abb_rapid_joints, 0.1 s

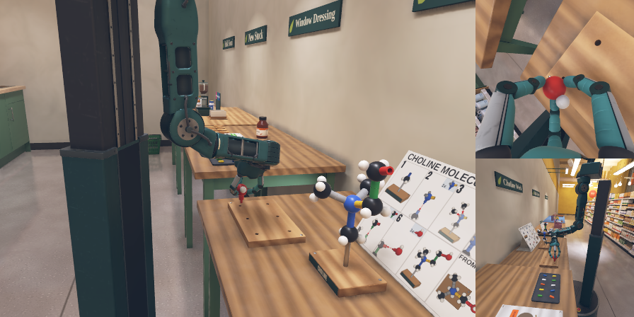R joints -38 -6 84 71 -81 82, 177 298 87, -28 41 -87, 44 -74 -50, 36, tips 0 -26 152, 22 13 152, -23 14 152. Torso joints 812. Base. Camera 365 -790 489, -18 95 -26, 98 19 2
MoveAbsJ [-37.6,-6.2,83.6,71.4,-80.9,81.5], vmax, fine, tool0;
g_MoveTo 36.3;
Set_thumb [0.0,-26.5,152.1];
Set_index [22.2,12.8,152.0];
Set_middle [-23.5,13.6,152.1];
Set_torso [811.7];
Set_base [0.0,0.0,0.0];

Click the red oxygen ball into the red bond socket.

MoveAbsJ [-35.2,-7.6,89.5,66.4,-86.4,77.6], vmax, fine, tool0;
g_MoveTo 21.5;
Set_thumb [0.0,-14.3,147.6];
Set_index [8.1,4.3,146.0];
Set_middle [-7.7,4.3,145.3];
